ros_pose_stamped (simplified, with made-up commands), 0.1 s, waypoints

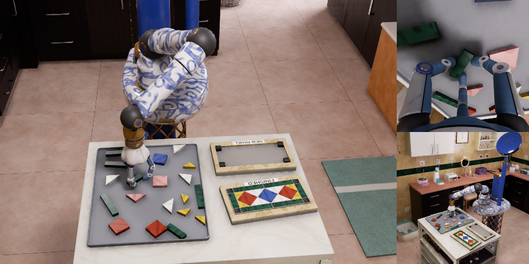R 503 -69 840, 0 0 -100, 75 66 0, 34, tips 0 -24 147, 23 13 147, -22 12 147. Base. Camera 1767 33 2001, -79 6 -61, 7 100 1
pose: {position: {x: 0.5035, y: -0.0687, z: 0.8405}, orientation: {x: -0.413, y: -0.911, z: 0.001, w: 0.001}}
gripper: {position: 0.0345}
thumb: {thumb_x: 0.0000, thumb_y: -0.0244, thumb_z: 0.1469}
index: {index_x: 0.0229, index_y: 0.0131, index_z: 0.1466}
middle: {middle_x: -0.0216, middle_y: 0.0123, middle_z: 0.1472}
base: {forward: 0.0000, left: 0.0000, turn_left: 0.000}

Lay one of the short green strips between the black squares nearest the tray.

pose: {position: {x: 0.5043, y: -0.0690, z: 0.8410}, orientation: {x: -0.413, y: -0.911, z: 0.002, w: 0.001}}
gripper: {position: 0.0255}
thumb: {thumb_x: 0.0000, thumb_y: -0.0207, thumb_z: 0.1465}
index: {index_x: 0.0179, index_y: 0.0101, index_z: 0.1466}
middle: {middle_x: -0.0178, middle_y: 0.0103, middle_z: 0.1462}
base: {forward: -0.0002, left: 0.0001, turn_left: 0.000}
